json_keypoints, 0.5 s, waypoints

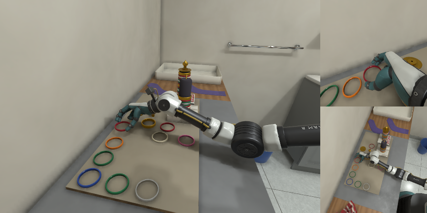R 807 -382 54, 54 51 -67, 74 -66 10, 63, tips 16 7 124, 24 85 126, 6 86 125, -10 41 62, -22 40 56. Base. Camera 577 180 438, 11 -88 -45, -99 -14 2
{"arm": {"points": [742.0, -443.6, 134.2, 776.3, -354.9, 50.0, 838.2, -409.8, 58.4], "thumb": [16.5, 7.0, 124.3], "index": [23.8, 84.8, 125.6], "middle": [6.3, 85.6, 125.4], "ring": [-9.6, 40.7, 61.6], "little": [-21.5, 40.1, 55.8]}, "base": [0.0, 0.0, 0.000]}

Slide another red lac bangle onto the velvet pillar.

{"arm": {"points": [681.1, -466.1, 236.8, 720.4, -382.3, 153.0, 771.7, -427.9, 159.8], "thumb": [16.5, 10.1, 124.3], "index": [23.8, 84.4, 125.6], "middle": [6.3, 82.3, 125.1], "ring": [-9.6, 40.8, 61.3], "little": [-20.9, 40.2, 55.4]}}
